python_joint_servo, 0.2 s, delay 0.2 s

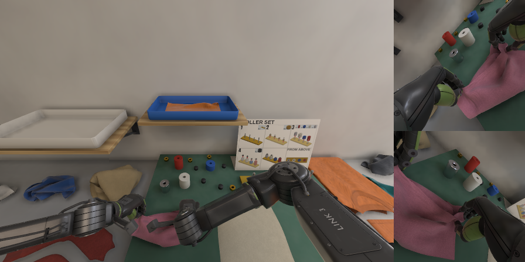R joints 78 8 -113 109 -147 83 -69, 395 47 14, 2 0 -100, 100 7 2, 14, tips 17 45 117, 21 71 124, 4 78 124, -12 84 122, -28 86 109. L joints 66 72 -95 132 30 -53 64, 391 227 49, 2 -1 -100, -96 27 -2, 0, tips 15 -53 119, 22 -59 126, 4 -56 125, -12 -50 122, -28 -52 109. Torso joints 469. Base. Head 0 32. Camera 112 2 612, 85 0 -52, 0 -100 0
right.servo_j([1.365, 0.141, -1.967, 1.908, -2.570, 1.454, -1.201])
right.gripper.move(0.014)
right.move_thumb(0.017, 0.045, 0.117)
right.move_index(0.021, 0.071, 0.124)
right.move_middle(0.004, 0.078, 0.124)
right.move_ring(-0.012, 0.084, 0.122)
right.move_little(-0.028, 0.086, 0.109)
left.servo_j([1.154, 1.249, -1.664, 2.296, 0.517, -0.917, 1.124])
left.gripper.move(0.000)
left.move_thumb(0.015, -0.053, 0.119)
left.move_index(0.022, -0.059, 0.126)
left.move_middle(0.004, -0.056, 0.125)
left.move_ring(-0.012, -0.050, 0.122)
left.move_little(-0.028, -0.052, 0.109)
torso.move(0.469)
base.move(0.000, 0.000, 0.000)
head.move(0.003, 0.550)

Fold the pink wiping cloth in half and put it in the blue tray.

right.servo_j([1.365, 0.142, -1.969, 1.897, -2.567, 1.444, -1.208])
right.gripper.move(0.061)
right.move_thumb(0.015, 0.008, 0.125)
right.move_index(0.021, 0.085, 0.125)
right.move_middle(0.004, 0.084, 0.126)
right.move_ring(-0.012, 0.085, 0.122)
right.move_little(-0.028, 0.087, 0.109)
left.servo_j([1.154, 1.249, -1.664, 2.296, 0.516, -0.916, 1.124])
left.move_thumb(0.021, -0.079, 0.101)
left.move_index(0.019, -0.033, 0.114)
left.move_middle(0.005, -0.043, 0.119)
head.move(0.006, 0.551)
